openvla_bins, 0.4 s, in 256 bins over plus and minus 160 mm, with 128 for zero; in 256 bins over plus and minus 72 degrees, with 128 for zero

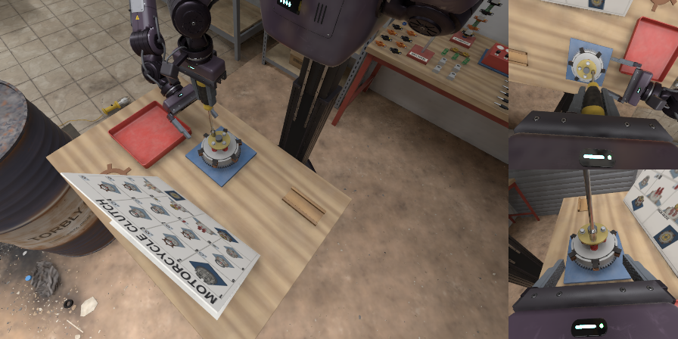R -175 -149 757, 61 75 24, -66 65 -38, 110. L -125 -186 591, -4 46 89, -84 -49 21, 29. Base. Camera 1539, 4 -47 -88

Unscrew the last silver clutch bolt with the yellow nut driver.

128 128 128 128 128 128 255 129 128 128 129 112 100 1 128 128 128
